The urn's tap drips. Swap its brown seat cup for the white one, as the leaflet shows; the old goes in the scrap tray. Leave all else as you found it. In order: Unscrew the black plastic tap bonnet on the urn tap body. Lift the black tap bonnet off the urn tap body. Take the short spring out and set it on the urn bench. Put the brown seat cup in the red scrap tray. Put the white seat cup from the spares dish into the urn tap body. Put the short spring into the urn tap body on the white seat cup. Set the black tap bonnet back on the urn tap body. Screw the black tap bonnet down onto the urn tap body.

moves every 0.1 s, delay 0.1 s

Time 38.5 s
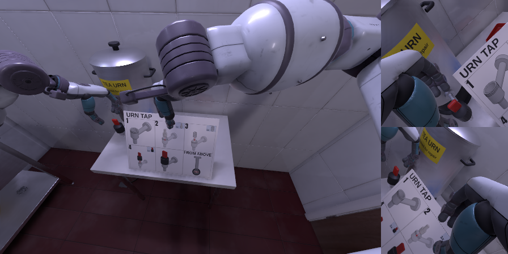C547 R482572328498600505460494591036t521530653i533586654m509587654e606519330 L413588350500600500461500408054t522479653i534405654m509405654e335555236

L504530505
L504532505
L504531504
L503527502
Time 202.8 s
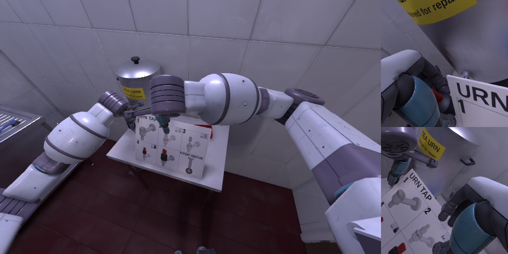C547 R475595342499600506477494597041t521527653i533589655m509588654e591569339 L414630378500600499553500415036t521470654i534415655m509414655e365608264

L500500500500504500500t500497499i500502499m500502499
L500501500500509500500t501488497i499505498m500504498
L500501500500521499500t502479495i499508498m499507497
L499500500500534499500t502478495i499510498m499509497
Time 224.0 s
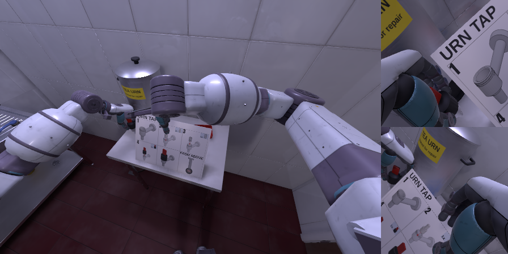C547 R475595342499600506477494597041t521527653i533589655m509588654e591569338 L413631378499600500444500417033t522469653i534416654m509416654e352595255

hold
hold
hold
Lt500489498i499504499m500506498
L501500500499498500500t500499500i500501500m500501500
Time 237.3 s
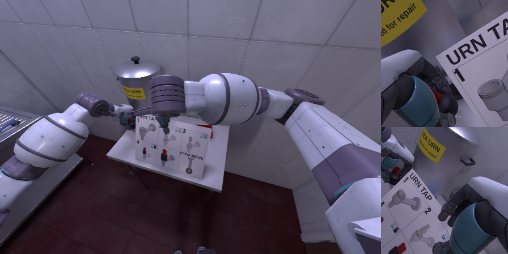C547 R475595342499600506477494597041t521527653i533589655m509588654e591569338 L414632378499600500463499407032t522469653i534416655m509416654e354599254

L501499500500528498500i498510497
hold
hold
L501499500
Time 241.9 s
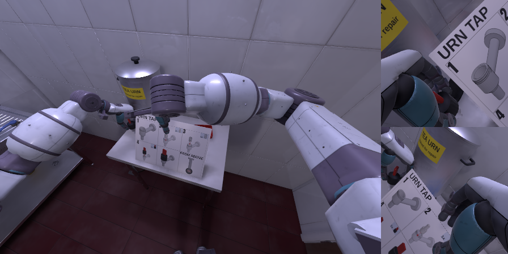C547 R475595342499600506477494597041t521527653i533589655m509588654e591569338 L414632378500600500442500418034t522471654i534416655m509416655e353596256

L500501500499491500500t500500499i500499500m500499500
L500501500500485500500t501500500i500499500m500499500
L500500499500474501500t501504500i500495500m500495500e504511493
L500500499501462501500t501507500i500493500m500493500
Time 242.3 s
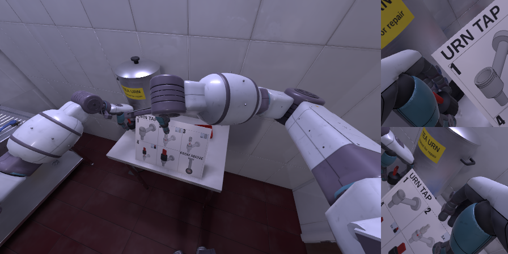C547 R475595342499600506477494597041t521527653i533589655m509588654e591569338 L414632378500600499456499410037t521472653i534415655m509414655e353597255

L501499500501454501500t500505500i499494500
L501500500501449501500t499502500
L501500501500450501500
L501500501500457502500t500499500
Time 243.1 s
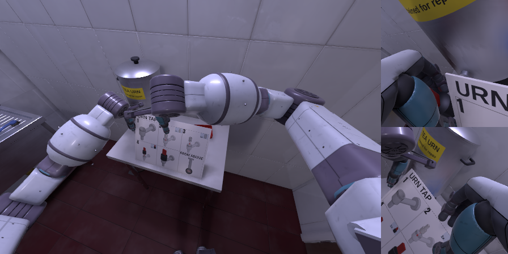C547 R475595342499600506477494597041t521527653i533589655m509588654e591569338 L413632378501600500554500416049t521476653i534408655m509408655e367612262

hold
Lt500499500i500501500m500501500
Lt500496500i500505500m500504500
Lt500495500i500506500m500505500
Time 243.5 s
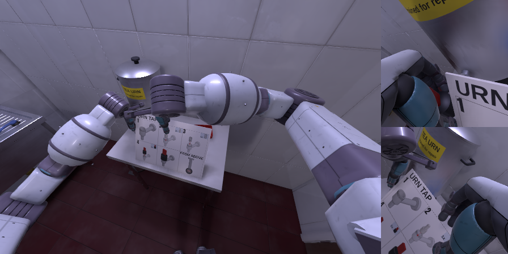C547 R475595342499600506477494597041t521527653i533589655m509588654e591569338 L413632378500600500554500416046t522475653i534409655m509409655e368612263

L500500500500501500500t500495500i500506500m500505500
L500500500500502500500t500496500i500506500m500505500
L500500499500502500500t500496500i500506500m500505500
L500500499500504500500t500501500i500501500m500505500
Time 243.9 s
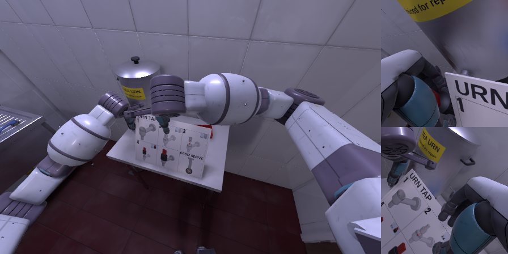C547 R475595342499600506477494597041t521527653i533589655m509588654e591569338 L414632378500600500552500415035t522471653i534416655m509415655e367612262

L500501500500508500500t500496499i500503499m500502499
L500501500500521500500t500488498i499507498m500505498
L500501499500534499500t501480495i499511497m500508497
L499500499499544499500
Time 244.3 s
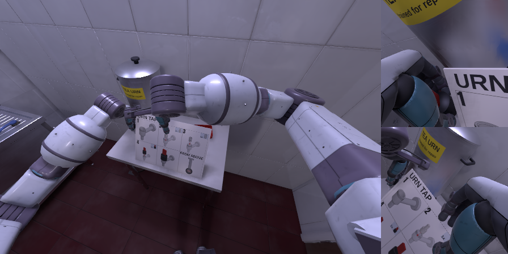C547 R475595342499600506477494597041t521527653i533589655m509588654e591569338 L413632378499600500534500406033t522470653i534417655m509416654e364610260

L499501500499548499500t502480495i498511497m500509497e470468485
L499500500500548498500
L499500500500546498500
L499500500500542498500
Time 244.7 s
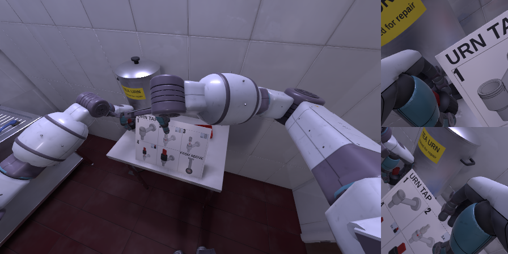C547 R475595342499600506477494597041t521527653i533589655m509588654e591569339 L414632378498600500470499404032t522469653i534417655m509416654e354599255

L499500500500528498500
L499500500500513498500
L500500500499503499500
hold
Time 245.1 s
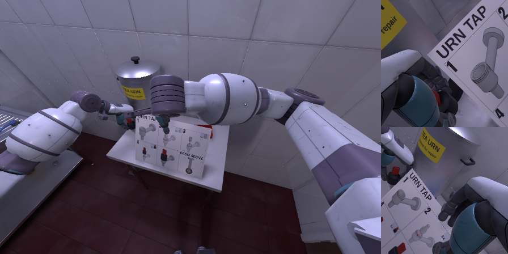C547 R475595342499600506477494597041t521527653i533589655m509588654e591569338 L414632378500600500441500420032t522469653i533417655m509416654e352596256

hold
L500500500500499500500t500489498i499506499m500505499
L500500500500498500500t500499500i500501500m500501500
L500500499500496500500t500501500i500499500m500499500
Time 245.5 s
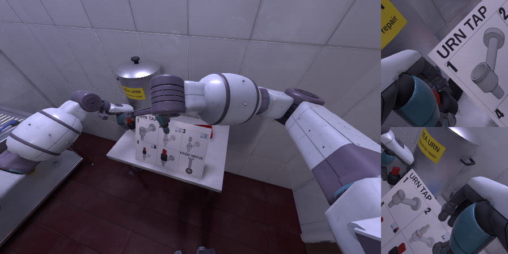C547 R475595342499600506477494597041t521527653i533589655m509588654e591569338 L414632378500600500441500419033t522469653i534416655m509416654e352596256

L501500499500495500500
L501500499500491500500t501500500i500499500m500499500
L500500500500486500500t501501500i500499500
L500500500500474501500t501504500i500495500m500496500
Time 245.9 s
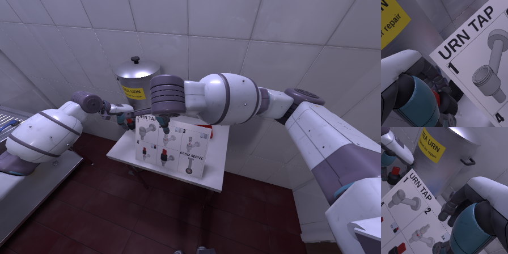C547 R475595342499600506477494597041t521527653i533589655m509588654e591569338 L414632378500600500450500414037t522471653i534415655m509414655e352596255

L500500500500464501500t500507500i500493500m500492500
L501500500500457501500t499505500
L501500500501457501500t499502500m500497500
L501500501501461501500
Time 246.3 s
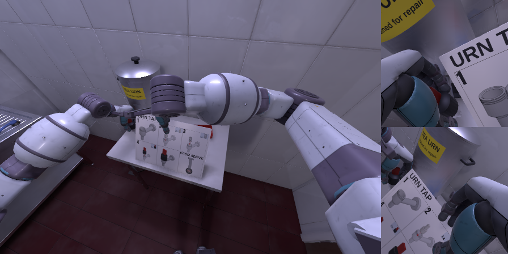C547 R475595342499600506477494597041t521527653i533589655m509588654e591569339 L414632378501600499505499400050t522477653i534408655m509407655e356602255

L500500501501468501500
L500499501500481501500m500501500
L501500500500492501500
hold
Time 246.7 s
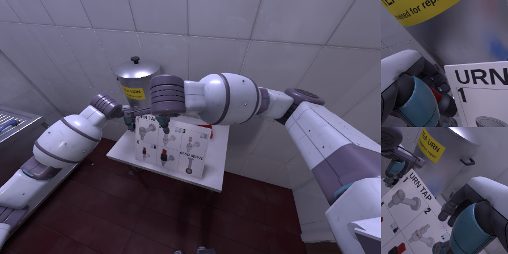C547 R475595342499600506477494597041t521527653i533589655m509588654e591569338 L414632378501600500535500406049t521477653i534408655m509408655e361607259

hold
hold
L500500500500501501500t500496500i500504500m500504500
Lt500495500i500506500m500505500
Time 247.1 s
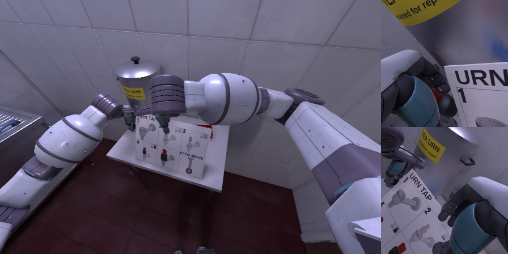C547 R475595342499600506477494597041t521527653i533589655m509588654e591569338 L414632378500600500535500406047t521476653i534409655m509409655e361607259

Lt500495500i500506500m500505500
L500500500500501500500t500495500i500506500m500505500
L500500500500502500500t500496500i500506500m500505500
L500500500500503500500t500496500i500503500m500501500
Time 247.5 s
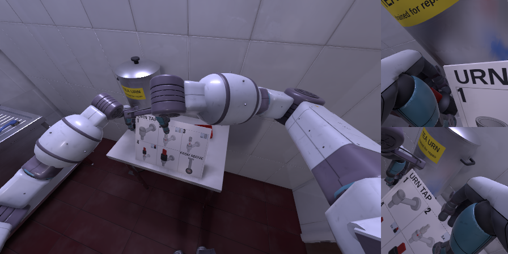C547 R475595342499600506477494597041t521527653i533589655m509588654e591569338 L414632378499600500533500406036t522471654i534416655m509415655e361606259

L500500500499504500500t500493499i499504499m500503499e495495499
L500501499499508500500t501485496i499507497m500507497
L500501500500521500500t501479494i499511497m499510496
L500501500500534499500
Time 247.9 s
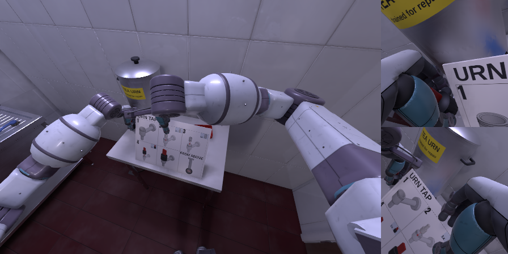C547 R475595342499600506477494597041t521527653i533589655m509588654e591569338 L414632378499600499525500403033t522469653i534416654m509415654e359605258

L499500499500541498500t502479495i499511498m500510497
L499500499499543498500i498511497
L500500500499544499500t501480495
L500500500500541499500
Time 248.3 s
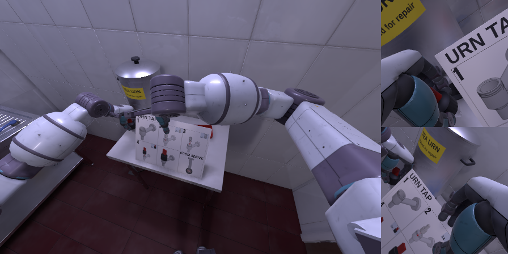C547 R475595342499600506477494597041t521527653i533589655m509588654e591569339 L414632378499600499469499405032t522468653i534416655m509415654e353598254

L500500500500527498500
hold
hold
hold
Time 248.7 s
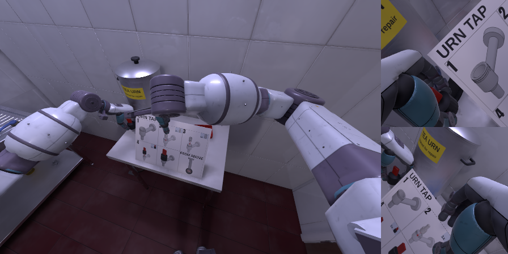C547 R475595342499600506477494597041t521527653i533589655m509588654e591569338 L414632378500600500441500419032t524469653i533416655m509417654e352594256

Lt499490498i500506499m500505499
L500500499500499500500t501500500i500501500m500501500
L500499500500497500500t500501500i500499500m500499500
L500500500500495500500
L500500500500491500500t499500500i500499500m500499500
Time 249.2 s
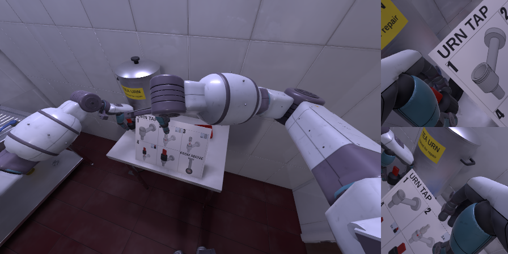C547 R475595342499600506477494597041t521527653i533589655m509588654e591569338 L414632378500600500443500418035t524470653i534415655m509415655e352594256

L500500499500486500500t500501500m500499500
L501500500500473501500t500504500i500495500m500495500e513525494
L501500500500459501500t499507499i499492499m500492499e526543496
L502501499500450501500t499505500m500494500
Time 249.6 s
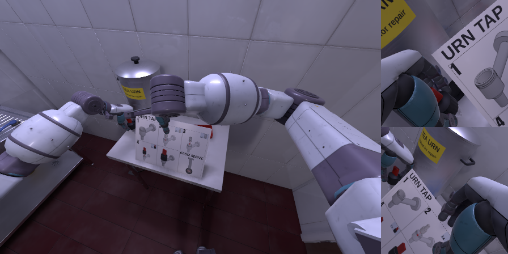C547 R475595342499600506477494597041t521527653i533589655m509588654e591569339 L414632378500600499468499405042t523473653i534412655m509411655e356603254

L501499500501445502500t499502500i500497500m500498500
L501498501501449502500t499500500i501500500e529522520
L501500501501458502500t499499500e525515522
L500499501500472502500i500501500
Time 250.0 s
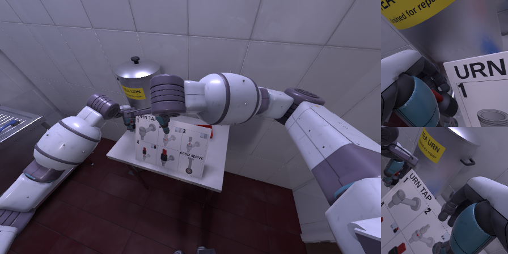C547 R475595342499600506477494597041t521527653i533589655m509588654e591569339 L414632378501600500531499405050t522477653i533407654m509408654e365612258

hold
hold
L499500499500500501500
hold
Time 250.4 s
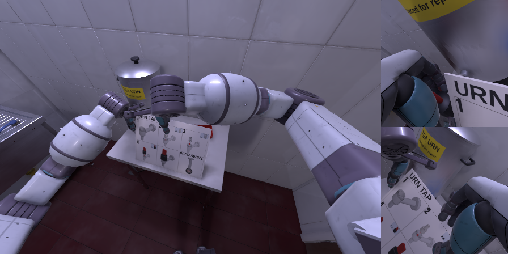C547 R475595342499600506477494597041t521527653i533589655m509588654e591569338 L414632378500600500554500416049t522476653i534408654m509408654e369614262

Lt500498500i500501500m500502500
Lt500495500i500504500m500505500
hold
Lt499496500i500504500m500505500
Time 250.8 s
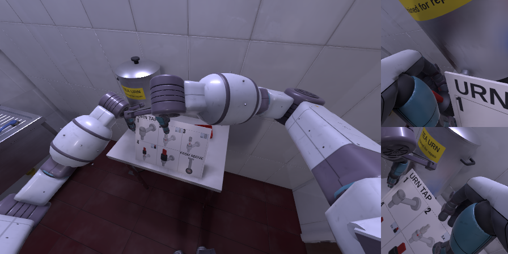C547 R475595342499600506477494597041t521527653i533589655m509588654e591569338 L414632378500600500554500416045t522474653i533409654m509410654e369614262

Lt499496500i500504500m500505500
Lt500496500i500504500m500505500
Lt500496500i500504500m500499500
Lt500495499i500502500m500503499
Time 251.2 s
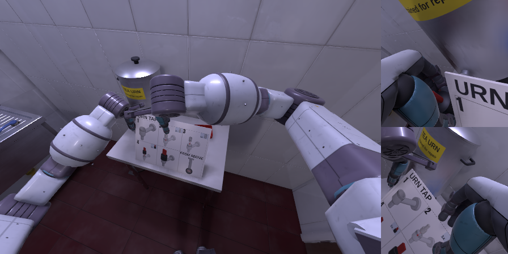C547 R475595342499600506477494597041t521527653i533589655m509588654e591569338 L414632378500600500554500416035t521470653i534414654m509415655e369614262

Lt502482495i499507498m499509496
Lt502476493i499510497m499513495
Lt502478494i499510497
L500499501500504500500t502478494i499511497m500513496
L500499501500507500500
L500500500500509500500
